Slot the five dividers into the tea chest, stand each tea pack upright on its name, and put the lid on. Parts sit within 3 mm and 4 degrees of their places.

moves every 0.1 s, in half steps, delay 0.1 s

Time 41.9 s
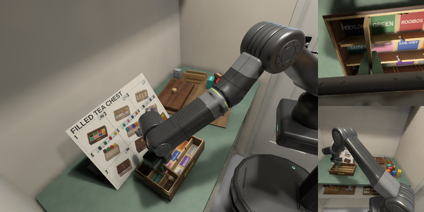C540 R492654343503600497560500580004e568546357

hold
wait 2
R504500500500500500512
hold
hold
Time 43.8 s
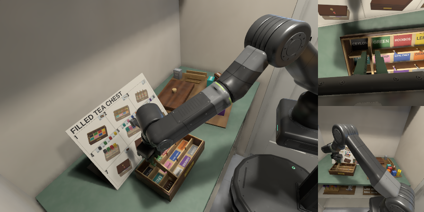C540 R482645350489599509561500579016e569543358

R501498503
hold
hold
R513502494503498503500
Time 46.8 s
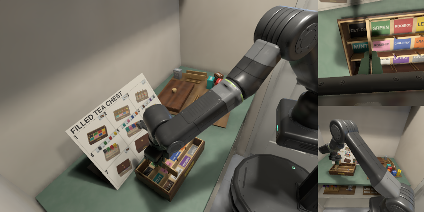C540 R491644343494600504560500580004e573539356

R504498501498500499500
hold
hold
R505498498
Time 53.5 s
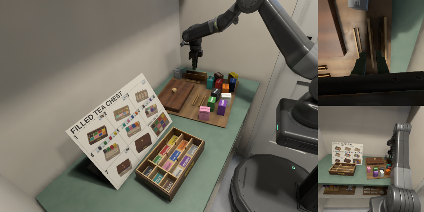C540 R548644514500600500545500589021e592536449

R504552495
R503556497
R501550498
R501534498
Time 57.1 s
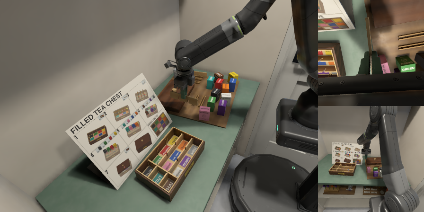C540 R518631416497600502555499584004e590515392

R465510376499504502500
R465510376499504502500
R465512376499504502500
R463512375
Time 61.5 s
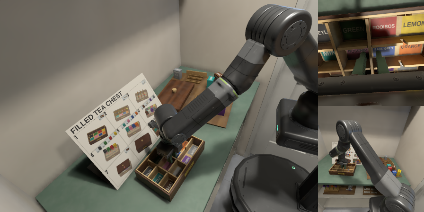C540 R501656356501600500560500580021e572537363

R503424503
R512418526
R523432564500498500500
R530454597500496500500
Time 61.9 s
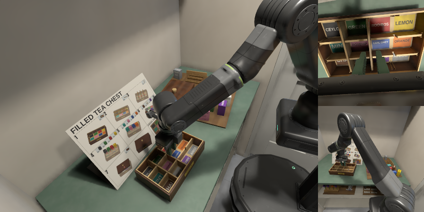C540 R502642360500600500559500581021e579528368

R535468613
R537478618500496500500
R539484619
R539488619502496501500
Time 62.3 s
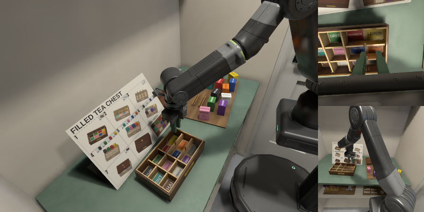C540 R510636384500600499557501582021e584520381

R539490619
R539490619501498498500
R537492618501496498500
R537494618
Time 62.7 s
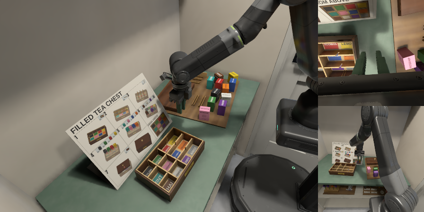C540 R517634409501600499555500583021e588517393

R539496619502496501500
R539498619
R539500619500498500500
R539500619500496500500
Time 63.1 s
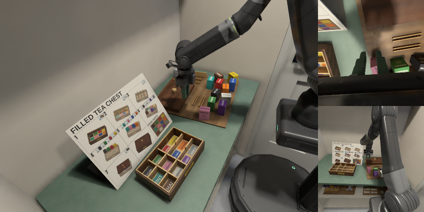C540 R525633435500600499553500585021e590516405

R539500619502496501500
R537502618502496501500
R537502618
R537504618503498499500
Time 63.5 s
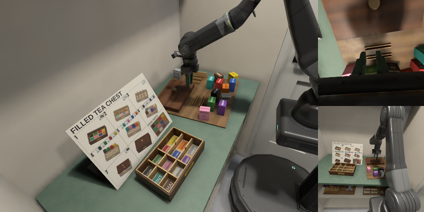C540 R533634460500600499551501586021e592519419

R537504618503496499500
R538506616
R538508616500496500500
R537510618
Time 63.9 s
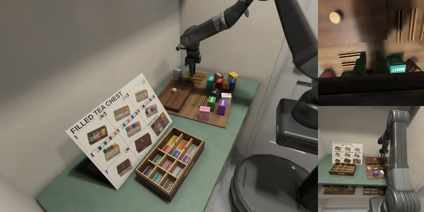C540 R541635486500600500549500587021e593524433

R538512616502498501500
R537514614502496501500
R535518611
R531522595502498501500
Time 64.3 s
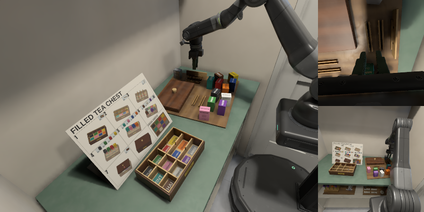C540 R549638511500600499546500589021e594534448

R521522563502498501500
R512514532
R503506510
hold
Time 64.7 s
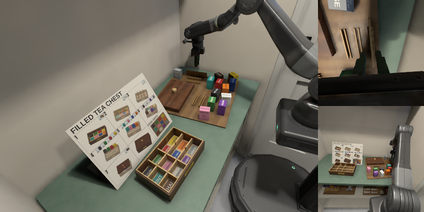C540 R553643524500600500545500589021e595539454

hold
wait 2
R501498496
R500498494
hold
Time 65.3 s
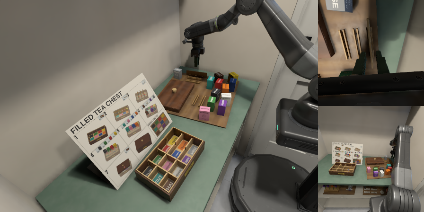C540 R553643523500600500545500589021e595539454

hold
hold
R499516497
R499536497
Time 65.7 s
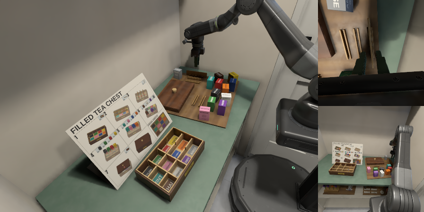C540 R552643523500600500545500589021e594539454

R501552498
R501556498
R501548496
R501532496
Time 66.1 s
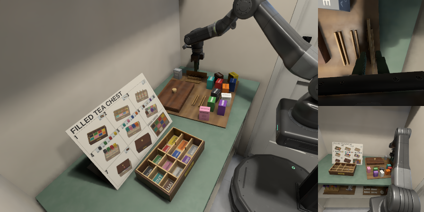C540 R552654523500600500545500589021e592545457

R501516498
hold
hold
hold
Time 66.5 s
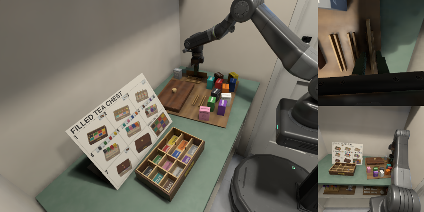C540 R552658523500600500545500589021e591546457

R501498496500500500479
hold
hold
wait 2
R501498498
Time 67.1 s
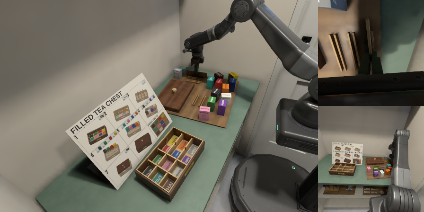C540 R552658523500600500545500589004e591546457

R501488498
R501472498
R501446498
R501416498
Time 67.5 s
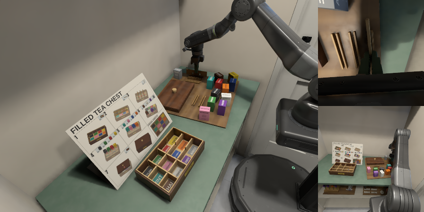C540 R552652523500600500545500589004e592543456

R497404484
R492412465500502500500
R482432434
R474454403500504500500
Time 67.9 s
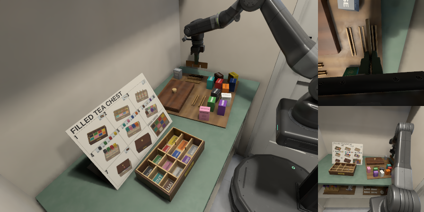C540 R550635516500600500546500589004e596532447

R469472382
R468482375500504500500
R468486375501504503500
R468490375501504503500
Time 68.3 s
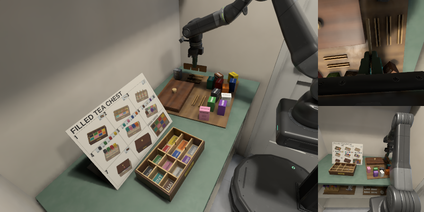C540 R543630490499600501549499587004e596521431

R469494376
R467496377499504502500
R467498377499504502500
R469500376499504502500
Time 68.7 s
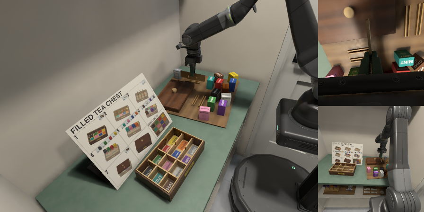C540 R536629464498600502551499586004e596516417

R469500376
R467502377500504500500
R467504377500504500500
R469504377499504502500
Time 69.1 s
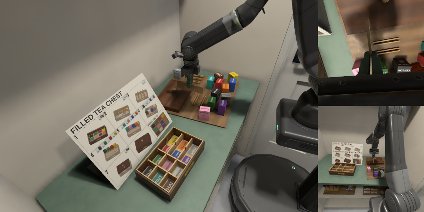C540 R529630437498600503554499584004e594513404

R469504377499504504500
R469508377499504502500
R469510377499504502500
R469510377499504502500
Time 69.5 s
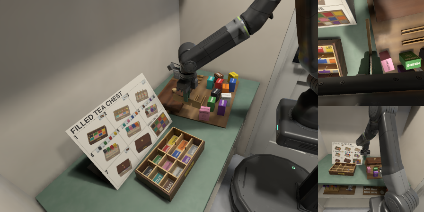C540 R521632411497600503556499583004e592514391

R469512377
R468516379499502502500
R467518381499504502500
R471522383499504502500
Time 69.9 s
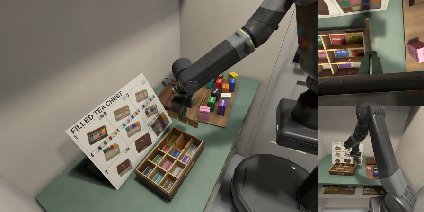C540 R514636385496600504558499581004e588518378

R477524402499504502500
R484524434
R493518467
R498508489
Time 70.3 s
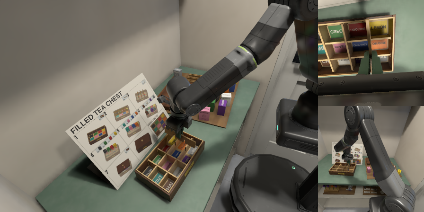C540 R510641369496600504560500580004e584523370

R503500499
hold
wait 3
R502498505
R504498506
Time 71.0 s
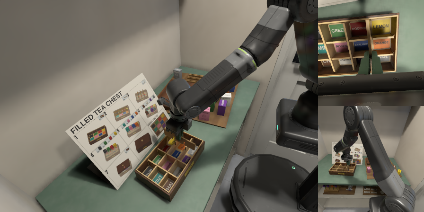C540 R510641369496600503560500580004e583523370

hold
hold
hold
R502508501
R504518500501500503500
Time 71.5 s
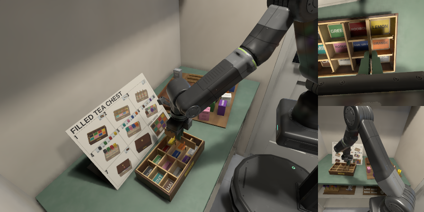C540 R510641370495600503560500580004e583523370

R507516498
R508506496500500500500
R504506500496500494500
R502512501493500491500
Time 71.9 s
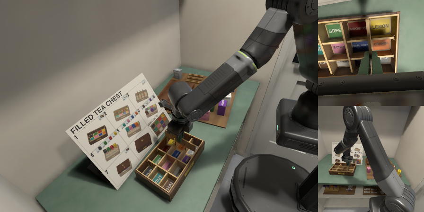C540 R511644369495600504560500580004e582524370

R501522503494500493500
R501528503497500497500
R502534501
R502538501
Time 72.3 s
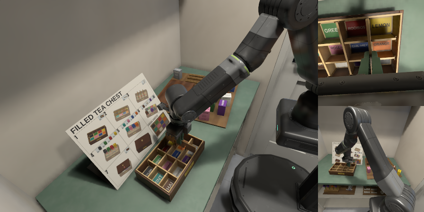C540 R510650369500600500560500580004e578528370

R502538501
R502532501
R502518501
hold
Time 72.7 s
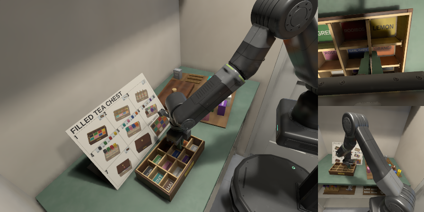C540 R510657369500600500560500580004e575532369

hold
R502502501500500500540
R502502501500500500540
R502502501500500500540
R502502501500500500540
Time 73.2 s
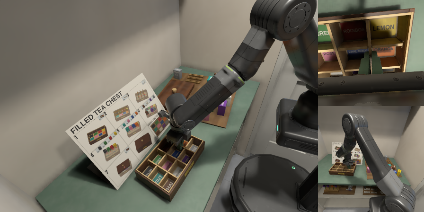C540 R510658369500600500560500580014e575532369

R502500501500500500538
hold
hold
hold
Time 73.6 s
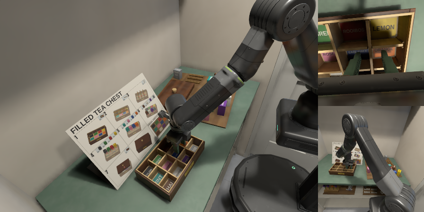C540 R510658369500600500560500580052e574532369

hold
hold
R502486501
R502468501
R505442504
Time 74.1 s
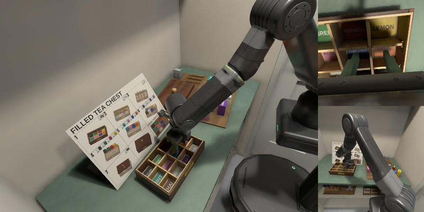C540 R510655369500600500560500580052e576530369

R509414510
R524408532
R547428569
R565454595
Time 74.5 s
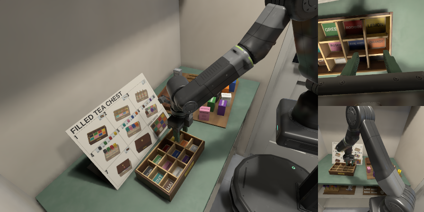C540 R515638377500600500560500580052e586519375

R574470606
R575480607500502500500
R577488608
R577494610
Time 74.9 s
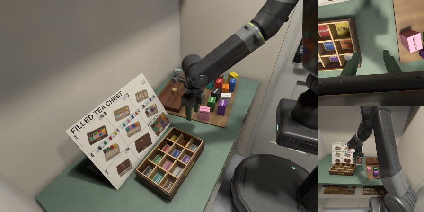C540 R531634399500600500560500580052e597511387

R577498610
R575502609
R575506609
R577508610503502499500
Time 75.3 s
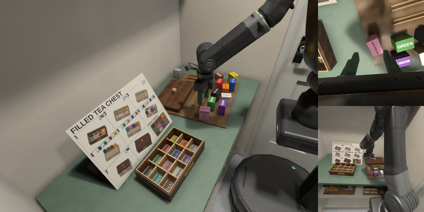C540 R547634423500600499560501580052e604507397

R575512609
R574518606
R572524604500502500500
R562528587
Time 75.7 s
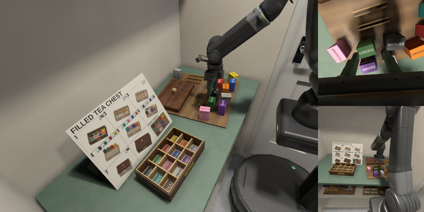C540 R562638445500600499561501579052e608507409

R542530560
R522524532
R508512512
hold
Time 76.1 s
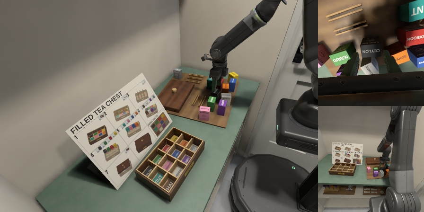C540 R568643454500600499562501579052e606509415

hold
hold
hold
R501500498
R500500496
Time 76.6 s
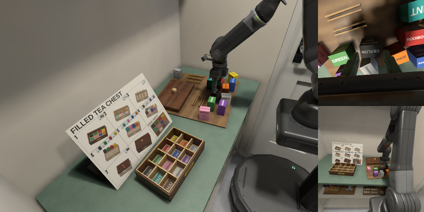C540 R568643454500600500562500579052e606509415

hold
hold
hold
R502498501500500500510
hold
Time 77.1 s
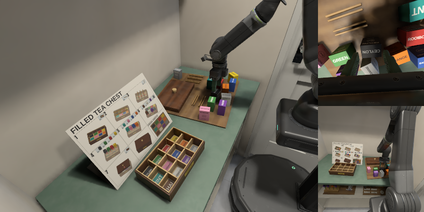C540 R568643453500600500562500579052e606509415

hold
hold
R501506498
R501520496
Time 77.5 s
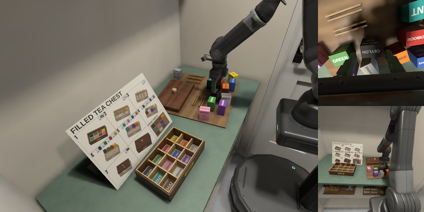C540 R568643454500600500562500579062e606509415

R501528496
R501528498
R500520500
R503510499
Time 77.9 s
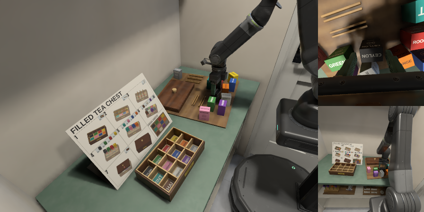C540 R568649453500600500562500579062e601512417

hold
R503498499
hold
hold
R501498498502498501460
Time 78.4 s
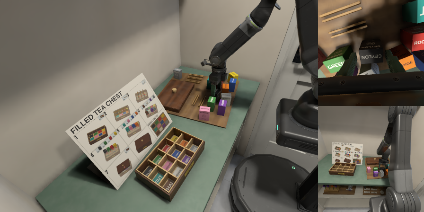C540 R568649453500600500562500579062e601512417

R501498498502498501460
R503498499500500500460
R502500501500500500460
R502496501500500500490
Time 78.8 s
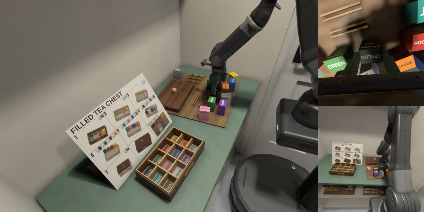C540 R568649453500600500561500579048e601512417

R501482498500500500490
R501464498500500500490
R503434499
R499410497500498500500
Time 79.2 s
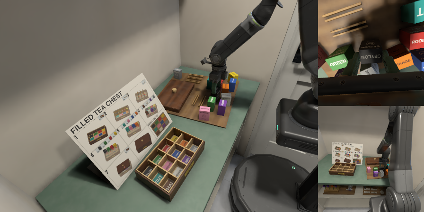C540 R568644453500600500561500579048e607508414

R489406483500488500500
R474422467500474500500
R450444439500452500500
R431462417500432500500
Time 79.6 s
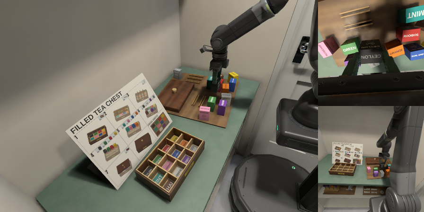C540 R564626449500600501550500587048e616503406

R422478405500422500500
R419486402498420499500
R419492402498418499500
R419494402499418502500
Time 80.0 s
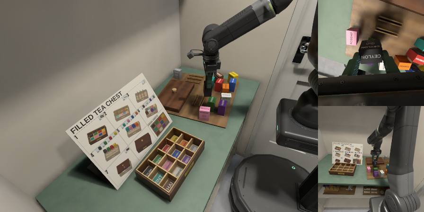C540 R547621428501600501494499600048e610504397

R419498402499418502500
R421500402497420501500
R418502404498420499500
R418502404499418502500
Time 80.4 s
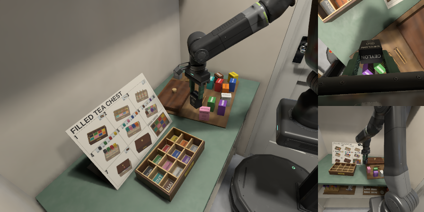C540 R529621408500600500439500579048e601508389

R419506402499418502500
R421506402499420502500
R420508404500420500500
R422508405500420500500
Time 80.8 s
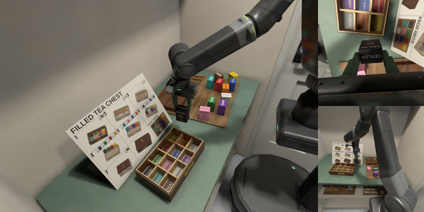C540 R512622386500600501405500530048e589517379

R422510405499420502500
R422512405497420501500
R422514407497420501500
R422516407499420502500
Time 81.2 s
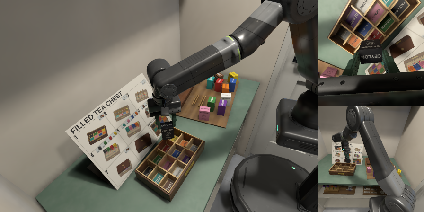C540 R494625366501600501404501471048e577530369

R425520408499424502500
R431526417499430502500
R449528441499448502500
R472524466499470502500
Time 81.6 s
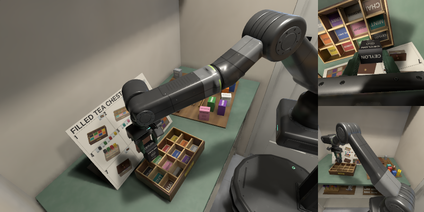C540 R478630347500600501433501426048e566547359

R490510488499488502500
R499502497500496500500
hold
hold
